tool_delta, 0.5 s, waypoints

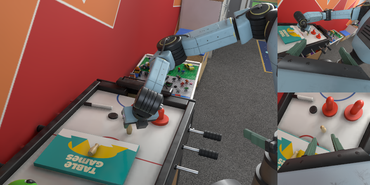R 20 636 897, -17 81 56, 95 0 30, 48. L 337 416 602, -38 25 89, 90 -11 41, 110. Camera 1416, 3 49 87, 100 -6 0

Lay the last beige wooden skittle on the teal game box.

R503500572500500500500 L500500500
